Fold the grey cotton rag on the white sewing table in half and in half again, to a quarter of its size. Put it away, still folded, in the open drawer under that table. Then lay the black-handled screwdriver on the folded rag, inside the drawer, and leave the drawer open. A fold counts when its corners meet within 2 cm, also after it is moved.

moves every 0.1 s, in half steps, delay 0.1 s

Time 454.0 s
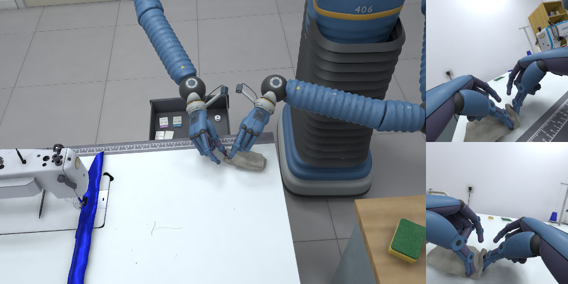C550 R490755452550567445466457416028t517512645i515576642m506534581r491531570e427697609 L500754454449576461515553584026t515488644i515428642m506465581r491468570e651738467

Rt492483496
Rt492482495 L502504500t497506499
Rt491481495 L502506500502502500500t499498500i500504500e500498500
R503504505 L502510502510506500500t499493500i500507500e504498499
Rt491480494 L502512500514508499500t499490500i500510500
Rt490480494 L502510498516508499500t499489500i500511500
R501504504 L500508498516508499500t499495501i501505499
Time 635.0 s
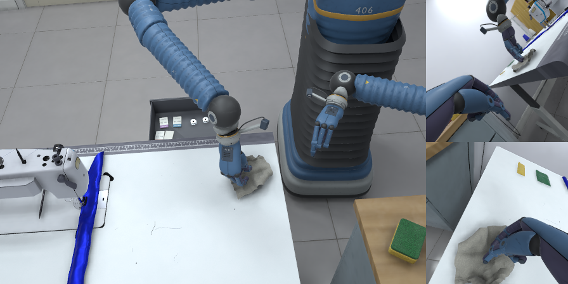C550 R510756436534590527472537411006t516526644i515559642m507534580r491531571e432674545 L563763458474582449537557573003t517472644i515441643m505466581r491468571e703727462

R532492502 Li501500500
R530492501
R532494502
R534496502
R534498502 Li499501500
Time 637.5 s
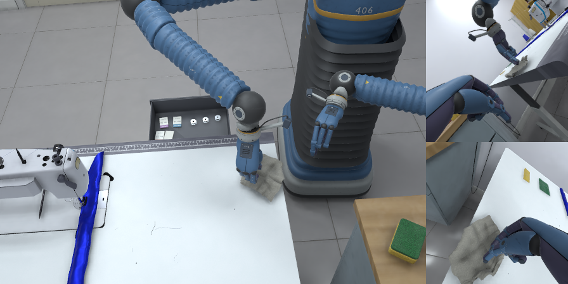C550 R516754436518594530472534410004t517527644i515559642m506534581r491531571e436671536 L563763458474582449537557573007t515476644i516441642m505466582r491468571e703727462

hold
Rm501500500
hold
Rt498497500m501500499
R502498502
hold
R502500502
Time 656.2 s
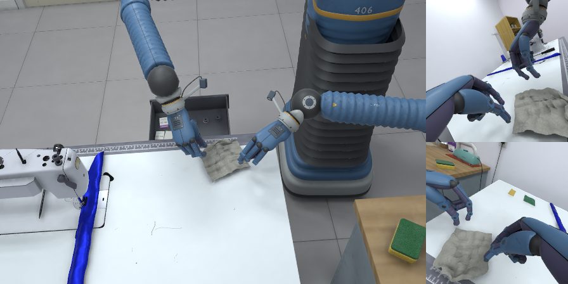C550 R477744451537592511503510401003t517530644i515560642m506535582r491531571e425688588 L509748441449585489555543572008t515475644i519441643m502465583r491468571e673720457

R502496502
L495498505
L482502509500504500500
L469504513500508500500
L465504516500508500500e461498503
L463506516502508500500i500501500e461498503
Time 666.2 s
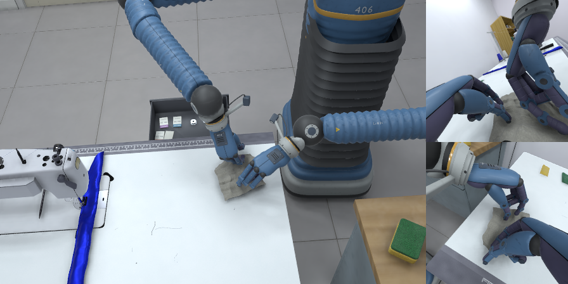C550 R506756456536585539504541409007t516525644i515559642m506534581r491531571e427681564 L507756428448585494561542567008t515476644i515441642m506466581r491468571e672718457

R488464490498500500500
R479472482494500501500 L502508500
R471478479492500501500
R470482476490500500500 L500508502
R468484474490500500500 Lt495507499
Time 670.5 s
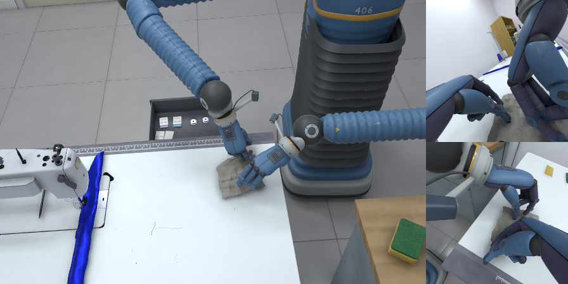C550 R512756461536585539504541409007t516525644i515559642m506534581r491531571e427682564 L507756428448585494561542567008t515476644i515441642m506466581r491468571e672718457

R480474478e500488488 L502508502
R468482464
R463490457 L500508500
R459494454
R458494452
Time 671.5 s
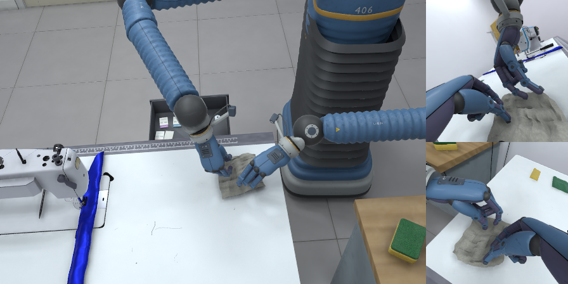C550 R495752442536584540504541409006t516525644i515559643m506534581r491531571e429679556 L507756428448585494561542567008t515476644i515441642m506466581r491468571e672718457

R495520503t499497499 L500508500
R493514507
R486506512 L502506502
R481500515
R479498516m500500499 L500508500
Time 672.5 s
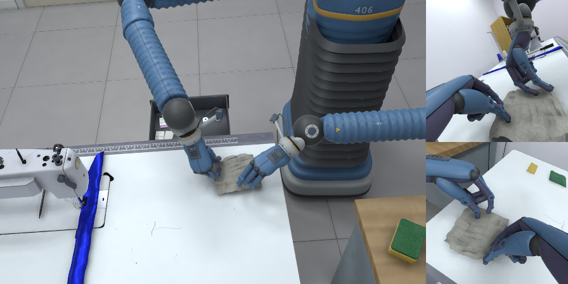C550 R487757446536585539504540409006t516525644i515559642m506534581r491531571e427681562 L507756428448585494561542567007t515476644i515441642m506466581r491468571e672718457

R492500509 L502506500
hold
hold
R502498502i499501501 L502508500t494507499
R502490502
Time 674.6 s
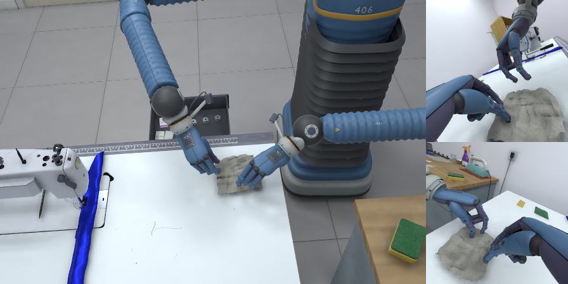C550 R487746437543590509517502401005t516527644i515560643m506535581r491531571e425684572 L507756428448585494561542567007t515475644i515441642m506466581r491468571e672718457

R503496496t499491499i500505500 L504480501t494517498i500494500e494488497
R503496494 L508472503502494500500t495516498e496490497
R503494492 L511472506506486501500t499504499e496500501
R503496492 L513480508512476500500t501499500m501498500
R503498492498502500500 L513486506518468499500t501497500
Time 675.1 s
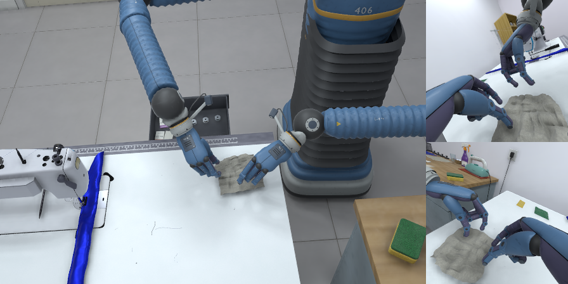C550 R487746435543590509517502401012t516523644i515564643m506535582r491531571e426684571 L508751428449585493556540573018t514484644i515435642m506468581r491468571e673717456

R504500491 L515490509523462498500
R504498491 L517490509523458498500m500498499e472520507
R504498491 L519492509523458498500m500498500e471514505
R504498491500502500500e504490480 L519492509523458498500e468512507
R504496491 L519492509523458498500t499502499e464512506
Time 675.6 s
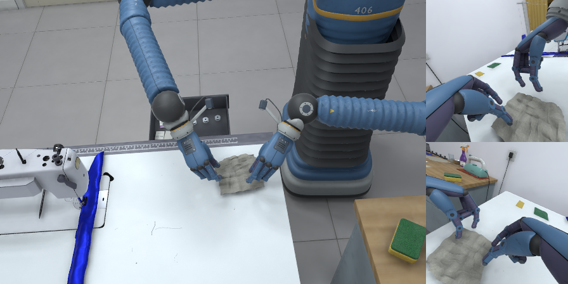C550 R487747433543590508516502401012t516523644i515564643m506535582r491531571e426683568 L512750430452587494526521594015t516481644i515435642m506466581r491468571e669722458

R504494491 L519492509521458498500e464510508
R501502492 L519496507521460498500e464510508
R501496492t499495498 L517492507519464497500e467488500
R503498496500502500500 L513494506515474497500e476474496
R505496497 L509494504511482498500e483472495
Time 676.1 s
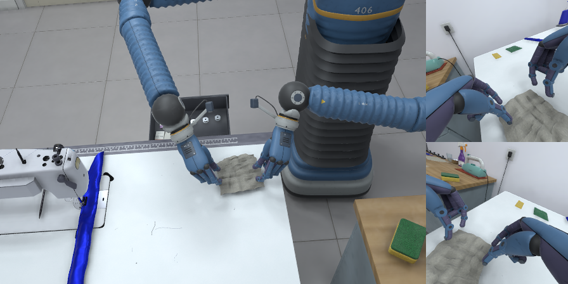C550 R487747430543590508515502401011t516523644i515564643m506535582r491531571e427682565 L517749432455589494491502600014t516479644i515435642m506466582r491468571e662723459

L506494503e486482498
Rt499493498
hold
Rm500500501 L502494502500500500500
Rt499493498
L502496502
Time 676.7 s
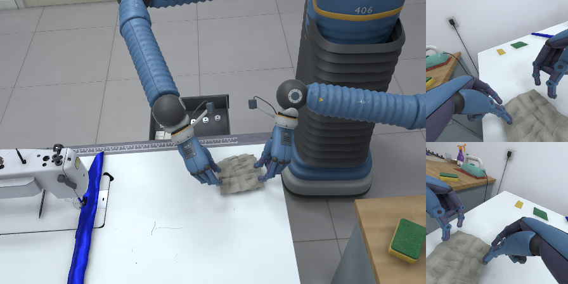C550 R488747429543590508514502401010t517524644i515565643m506535582r491531571e427682565 L518749432456590495486499599014t516479644i515435642m506466582r491468571e661719458

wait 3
Lt499503498
hold
Lt499504498
Lm500500501
R502494502
hold
hold
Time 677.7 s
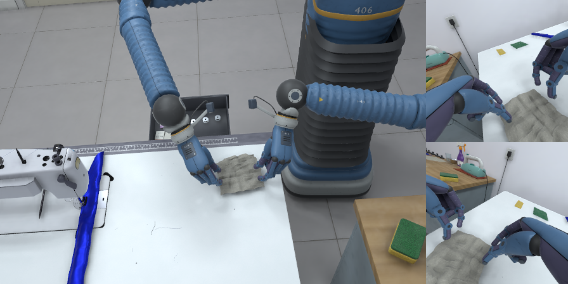C550 R488747429543590508514502401010t517524644i515565643m506534582r491531571e427682565 L518749432456590495486499599011t517476644i515435642m506466582r491468571e661719458

hold
hold
Rm500500499
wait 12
R509508516 L497504516e490486498
R517520528 L491514529e487472496
R517528529500500502500 L490520533e482486499
R512530523 L493526525e485508503
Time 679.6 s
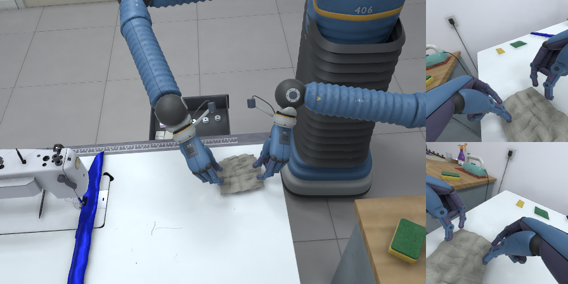C550 R489750432543590508514502401010t517524644i515565643m506534582r491531571e426682567 L517751435456590495486499599011t517476644i515435642m506466582r491468571e660716458

R510532514 L498530514502500500500e489520506
R505526507 L499524504
R504514503 L502514502
hold
R502494502t499493499 Lt499507499m500500499
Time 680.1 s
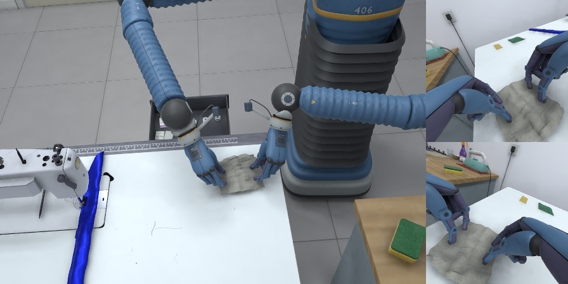C550 R491758435543590508514502401010t517524644i515564643m506534582r491531571e426684568 L515758438456590495486498599011t517476644i515435642m506466582r491468571e659718458

Lt498507499
Rt498494499 Lt498506499
hold
Rm500500499 Lt498504500m501500499
Rt499496500m501500499 L504496501
Lt498504500
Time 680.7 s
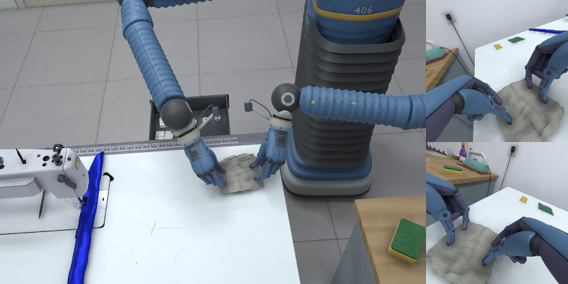C550 R491757435543590508514502401013t516521644i515564643m506534581r491531571e426684568 L515758438456590495486498599015t516480644i515435642m506466581r491468571e659718458

Rt499497500 L502496500m500499499
Rm500501499 Lt498502500
R502496502
R502498502
R504500503 L500498502t497502499
R506500503 L500502502
R506502503t498498500i500501500 L500504502
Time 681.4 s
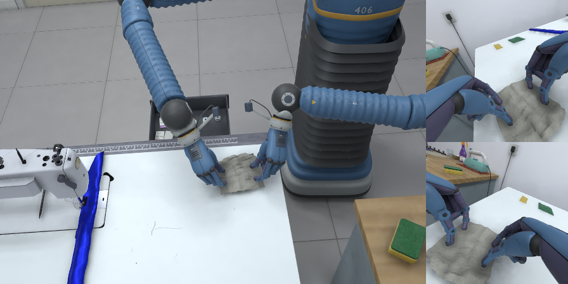C550 R491758435543590508514502401015t516519645i515564642m506533581r491531571e426684568 L515758438456590495486498599016t516482644i515435642m506467581r491468571e659718458

hold
Rt497498500
hold
Lt496503499
Rt496498500i500502500 Li499500500
Rt498503500i500497500 Lt498497500i499503500
Rt498505500i500496500 Lt499495500i500504500
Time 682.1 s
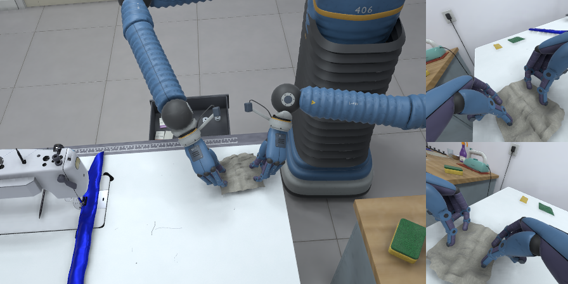C550 R491758435543590508514502401015t516519645i515565642m506533581r491531571e426684568 L515758438456590496486498599015t516481644i515435642m506466581r491468571e659719458

Ri500495500 Lt499495500i500505500
Rt499505500i500495500 Lt499495500i500505500
Rt498505500 Lt498495500i500504500
Ri500495500 Lt498495500i500505500
Rt498505499i500496500 Lt498495500i500505500
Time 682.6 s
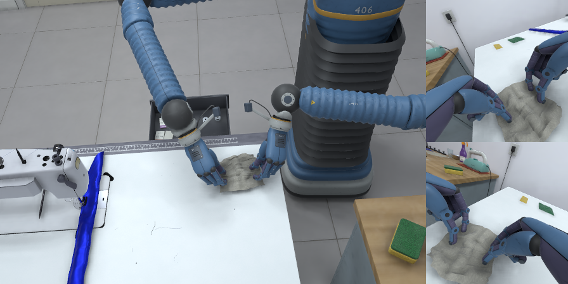C550 R491758435543590508514502401006t517525645i515558642m506534581r491531571e426684568 L515758438456590495486498599007t517476644i515441642m506466581r491468571e659719458

Ri499495500 Lt498495500i500505500
Rt498505500i499495500 Li500505500
Rt498505499i500495500 L500504500t498495499i500505500
R502502502i500495500 Li500505500
Rt498505499i500495500 L502502502t498495499i500505500
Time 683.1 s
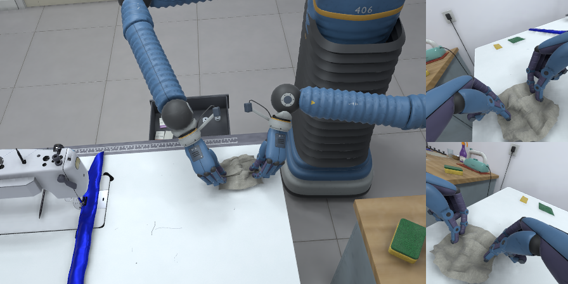C550 R491758435543590508514502401000t517531644i515551642m506535581r491531571e426684568 L515758438456590495486498599000t517471644i515449642m506465581r491468571e659719458

R504502503t498505499i500495500 Lt498495499i500505500
Ri500495500 L502504502t498495499i500505500
Rt498502500i500497499 Lt498495499i500505500
Rt499508499i501492496m500499498r500500498 Lt498497500i500503499
R501502504t499514499i502487494m500500496r500500496 L502504502t498491499i501508496m500501498r500500498
Rt500516499i503486494 Lt499485499i502513494m500500496r500500496
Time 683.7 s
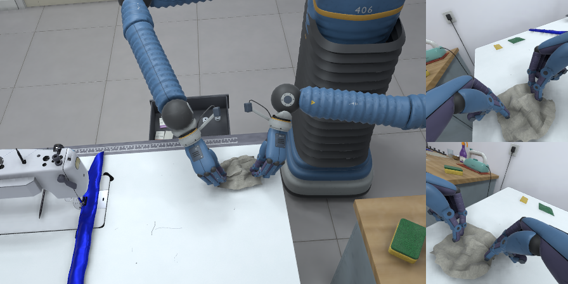C550 R491758435543590508514502401000t516532644i515547642m506535580r491531570e426684567 L515758438456590495485498599000t517468644i515454643m506465581r491468571e659719458

R502502502m500500496r500500496 Lt499483498i502514493
Ri502487494m500500496r500501496 Lm500500496r500500496
Rm500500496 Lm500500496r500499496
R504502503m500500496r500501497
Rr500501497 Lm500500496r500499497
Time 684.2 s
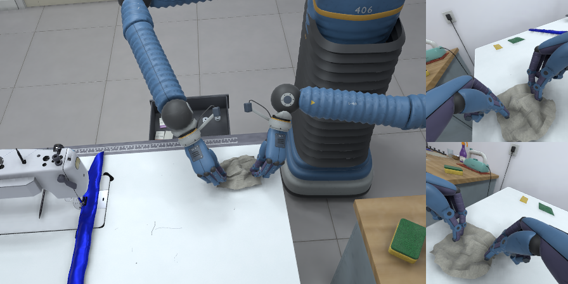C550 R491758435543590508514502401000t517532644i516547642m506536577r491532563e426684568 L515758438456590495486498599000t516468644i515454642m506464578r491468564e659719458

Rm501500496r500501497 Lr500499497
Rr500501497 Lr500499497
R502494502m500500496r500501497 L502496502m500500496r500499497
R502482502m500500496r500502498 L502482502r500499497
R502466502 L503466505r500498498
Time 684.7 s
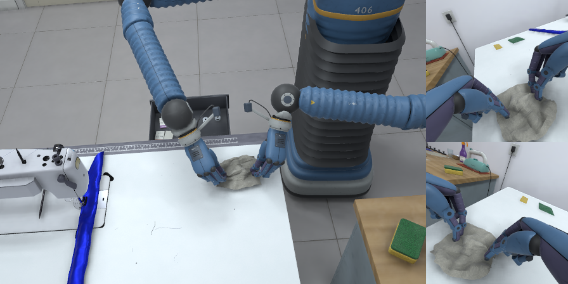C550 R491757435543590508514502401000t516533644i516547642m506536575r491534558e426684568 L515758438456590495486498599000t516468644i515454642m506463577r491466559e659719458

R502452502t499511499i501490496 L503452505t499489499i502510495e493466493
R502448502t499507499i501494497m500500496 L503448505t499492499i501507497e494440489
R502450502r500500501 L504450503m500500496r500500501e494438489
R502454502i501494497 L504454503r500501502e491460494
R502462502m501500496r500499502 L504464503e490480498
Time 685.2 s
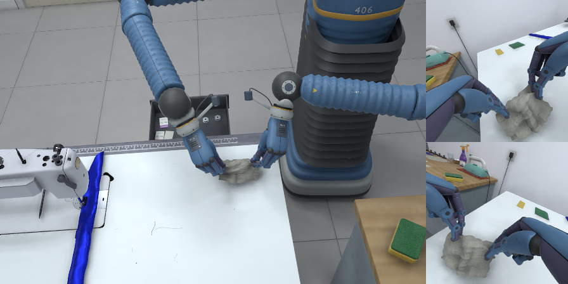C550 R491746435543590508514502401000t516533644i516548642m506536573r491535558e426683570 L515746438456590495485499599000t516468644i515453643m506463576r491464558e659708456

R502470500 L502470502
hold
Lm500500496r500500501
hold
hold
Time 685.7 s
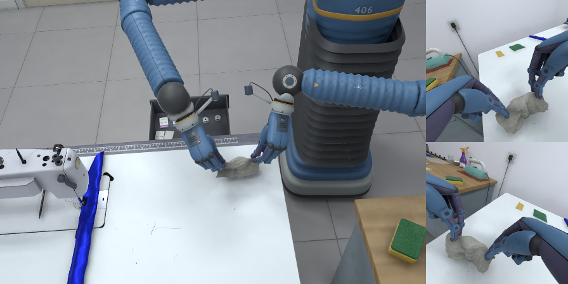C550 R491742435543590508514502401000t516533644i515548642m507536573r491534560e426682570 L515742439456590495486498599000t516468644i515453643m506463575r491465560e659704456

hold
hold
hold
hold
hold
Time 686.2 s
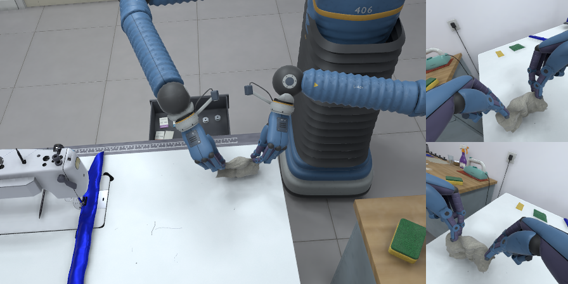C550 R491742435543590508514502401000t516533644i515548642m507536573r491534560e426682570 L515742439456590495486498599000t516468644i515453643m506463575r491465560e659704456

hold
hold
R502496521506502501500 L501496518506502501500e492484499
R503496541512502500500 L501496539512502500500e494468497
R501496563518504501500 L504496560518504501500e494484499
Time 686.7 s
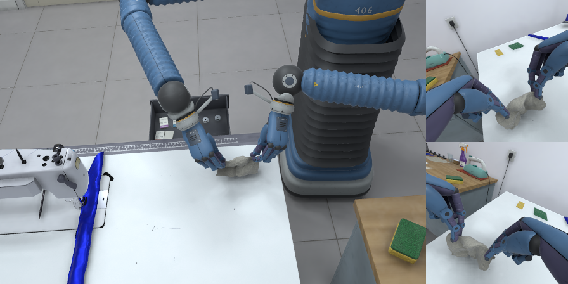C550 R491742438543590510513505401000t516533644i515548642m507536573r491534560e426683571 L515742441456590498486495599000t516468644i515453643m506463575r491465560e659703455

R502496580522504502500 L503496576522506502500e496504501
R501498587526504503500 L503500584526506503500e494488499
R501496587526504503500t499509500i501492497 L501498584528506503500e494486499
R501498587526506503500t499510499i501490496m500500496r500501499 L501498584528506501500t499490499i502509496m501500496r500500499e494500501
R503500588528506501500t499512499i501489495 L501498586528506501500t499489499i502510495r500499498e492490501
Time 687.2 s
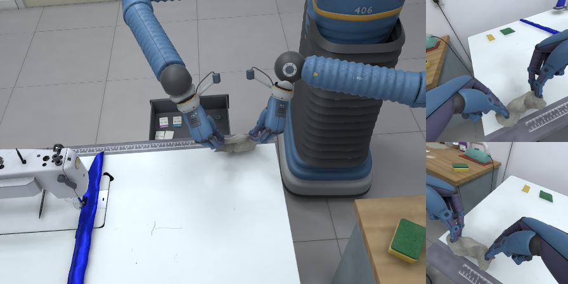C550 R490742460542587526509525404000t516533644i515548642m507536573r491534560e425686583 L515742462454587520491474596000t516468644i515453643m506463575r491465560e660698455

R503498588528504501500t499513499i502488495r500501498 L503498586528508503500t499487499i502512495e492492501
R501500587526504503500t500515499i503487494 L504502582526506503500t499486499i502513494m500500496e491518503
R501514575526504503500i503486494 L502520565524506502500t499484499i502514494r500500499e491544506
R502530557524504502500 L500538543520504502500t499487499i502512495e495552507
R502546523516502501500m500500496 L502550511516502501500t499491499i502508496
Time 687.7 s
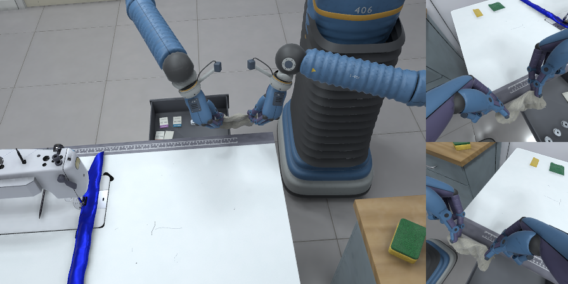C550 R491744482543579544503547412000t517533644i516547643m506536571r491536558e425690595 L515745484454579541497452588000t516467644i515453643m506463574r491464558e659701455

R501554492510500500500t499510499i501490495 L503552484510502500500t499493499i501507497r500500501
R504538466508498501500t499507499i500493497 L505534462508500499500r500501501
R505520452508500501500r500499501 L505516450506500501500r500501502
R504506444506500501500r500499502 L504504444506500501500e506506501
R504502442506500501500m501500499 L504498444506500501500
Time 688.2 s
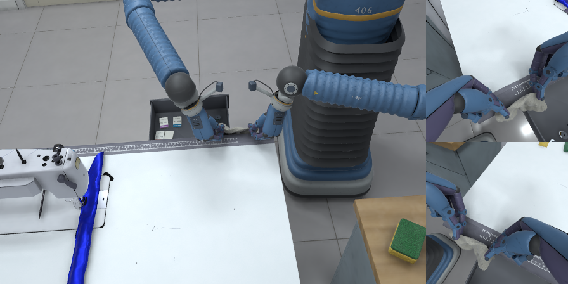C550 R491755476543574552503556417000t516533644i515548643m506536570r491535558e425688586 L516755476455575549497444583000t516467644i515453643m506463573r491465559e662711456

R504498442506500501500 L504496444506500501500m500501497
R502498441506500501500 L504500442506500501500
R502498441506500501500e510478424 L502500441504500501500
R504498442504500501500 L504498444504500501500
R504496442504500501500 L504498444506498501500e492502501
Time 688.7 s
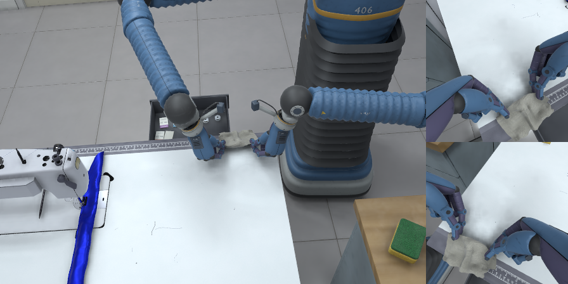C550 R491755460542571556503561421000t516533644i515548643m507536570r491535560e426682566 L516756461455572553498440580000t516467644i515453643m506463573r491465560e664712456

R504498444506500501500 L504498444506498501500
R505498450506500501500 L503498452504500501500
R503498460 L502498464504500501500
R502496480 L502496480
R501496496500502500500
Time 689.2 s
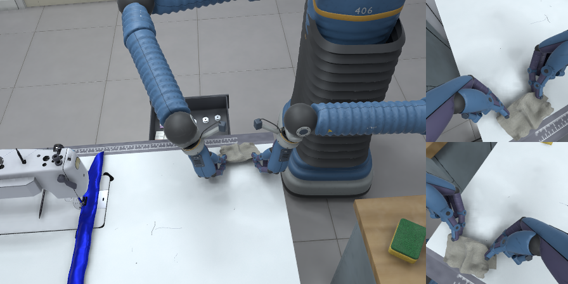C550 R492756447542569559503564423000t516533644i515548643m507536570r491535560e430679550 L516756448454569556498436577000t516467644i515453643m506463573r491465560e664712456

hold
hold
R504496489504500501500 L504498491504500499500
R504496476508500501500 L504498478508500499500
R504496468508498501500e520490447 L504498468508500499500e483502503
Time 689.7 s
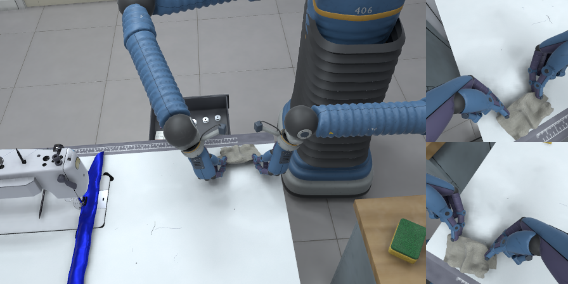C550 R492756445542568560503566425000t516533644i515548643m507536570r491535560e431679548 L517756446454568558497434575000t516467644i515453643m506463573r491465560e663712456

R503496470510498502500e522490445 L504498468510500500500e482484499
R503494470510500502500e522492445 L503494470510500502500e482474497
R503498470510500500500 L503496470510500502500e482482499
R503496470508500499500 L503494472508500499500e477490502
R505496474508500501500 L502498476506500499500e477494502
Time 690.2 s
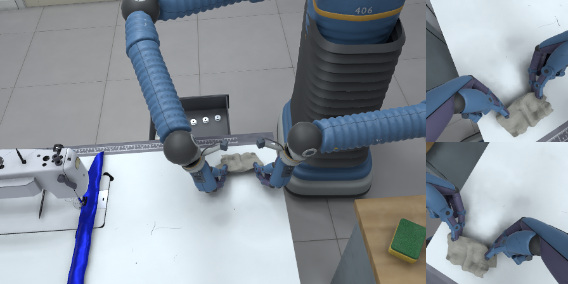C550 R492755437542562567503572431000t516533644i515548643m507536570r491535560e436676535 L517756438454562564498428569000t516467644i515453643m506463573r491465560e661708456

R504496487 L502496488504500501500e484494501
L503496496e487502502
hold
R502494502
L502496502
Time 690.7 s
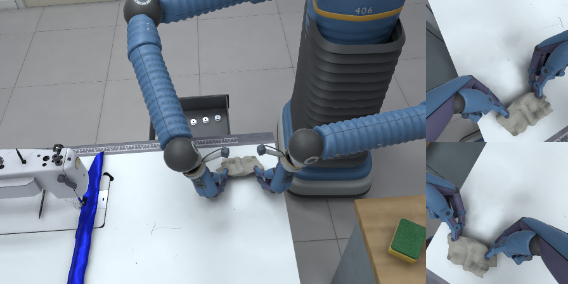C550 R492755434541560568502574433000t516533644i515548643m507536570r491535560e438676530 L517755435454560565498426567000t516467644i515453643m506463573r491465560e660707456

Lt499497500i501503498m500501499r500501503
Lt498503500i500494499m500501502r500502506
Lt498508501i500489500m500503506r500503509
Lt499509501i500488501r500501507
Lt499506500m500501505r500501504
hold
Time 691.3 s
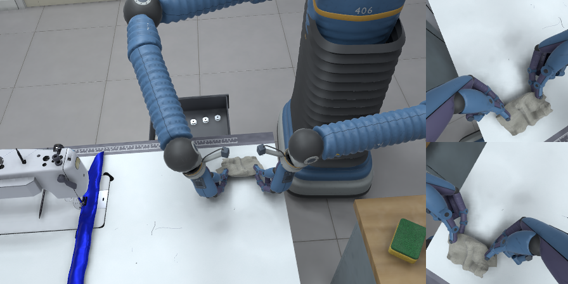C550 R492755434541560568502574433000t516533644i515548643m507536570r491535560e438676530 L517756435454560565498426567004t516474645i515444642m506466578r491468569e660707456

hold
hold
Li499497500
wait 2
L502496500i499496501
L504490491
L504480478
L506476481492506501500i500499501
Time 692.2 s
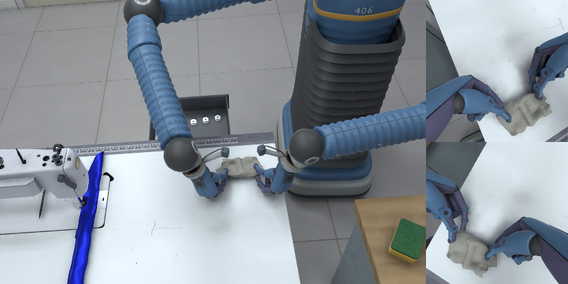C550 R492755434541560568502574433000t516533644i515548643m507536570r491535560e438676530 L517755433454560565498426567008t516476644i515440642m506466579r491469570e660706456

L510474490482514501500i500502500
L516472499469524501500
L520472504461532501500
L519472506457536500500e515460495
L521476506455536500500
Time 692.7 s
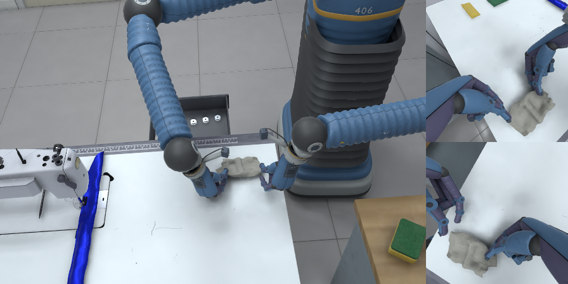C550 R492755434541560568502574433000t516533644i515548643m507536570r491535560e438676530 L521749431466575557513444582008t516476644i515440643m506466579r491469570e662700454

L522480504455536504500
L520488504458536509500t499501499
L520494500459536513500m500500502
L518496501459538515500e541504497
L520498500459538515500
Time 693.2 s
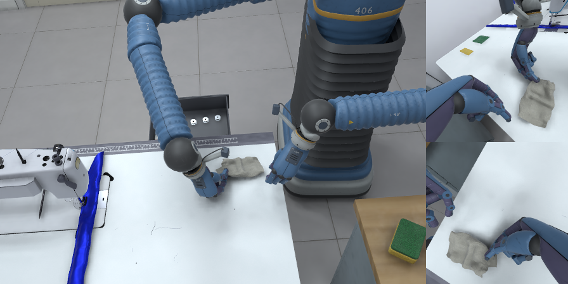C550 R492755434541560568502574433000t516533644i515548643m507536570r491535560e438676530 L527747430476592532545482588006t516474644i515440643m506466579r491469570e672693453

L520500500461538515500
L518502499461538515500m500499502
L521504498461536515500e544520504
L521504498461536515500m500499503
L521502498459538515500
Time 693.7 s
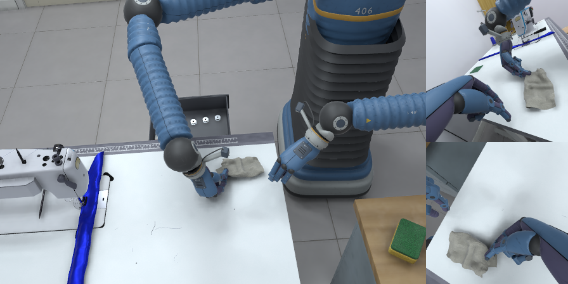C550 R492755434541560568502574433000t516533644i515548643m507536570r491535560e438676531 L531749427470595505572519566006t516474644i515440643m506466580r491469570e686696453

L523506498459538515500t499503498
L523506496461538515500
L521506498463536514500
L519504497465532512500e526490503
L514502499474524510500
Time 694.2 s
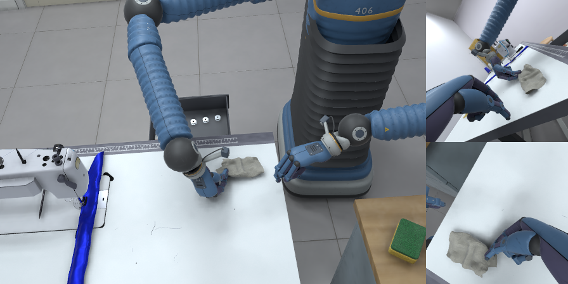C550 R492755434541560568502574433000t516533644i515548643m507536570r491535560e438676530 L535750425456588484584547526003t517471644i515440643m506465581r491469570e699700455

L511500498484516507500
L506500501493508505500
L504498503498504502500
hold
hold
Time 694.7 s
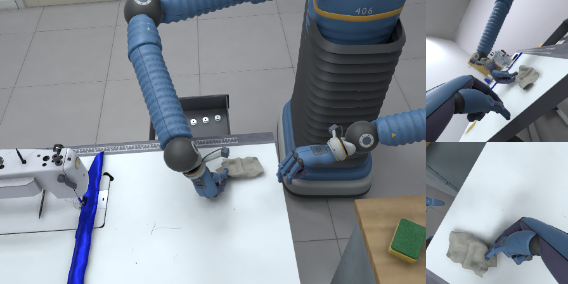C550 R492755434541560568502574433000t516533644i515548643m507536570r491535560e438676531 L537751424450584479584553511003t517471644i515440643m506465581r491469570e703698455

hold
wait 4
L489492514496494497500
L476488530493490495500
L463482548487484492500
L451474560482478489500
